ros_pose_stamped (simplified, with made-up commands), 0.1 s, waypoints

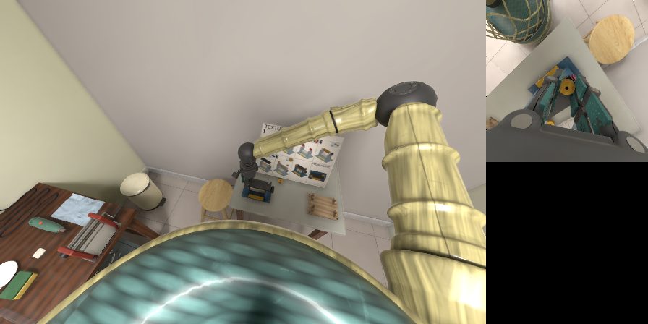R 568 103 123, 0 -1 -100, 83 55 -1, 24. Camera 124 18 863, 60 15 -78, 24 -97 0
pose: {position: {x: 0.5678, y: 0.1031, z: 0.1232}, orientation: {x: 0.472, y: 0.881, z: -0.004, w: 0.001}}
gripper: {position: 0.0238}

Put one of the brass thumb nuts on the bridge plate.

pose: {position: {x: 0.5678, y: 0.1027, z: 0.1231}, orientation: {x: 0.729, y: 0.685, z: 0.000, w: 0.003}}
gripper: {position: 0.0162}
